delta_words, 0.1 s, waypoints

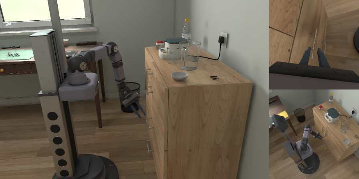R 23 824 1455, 54 74 -40, -82 57 -6, 31. Camera 938, -2 39 92, 100 4 0

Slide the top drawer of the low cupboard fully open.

R right 32 down 43 near 21 tipaway 0
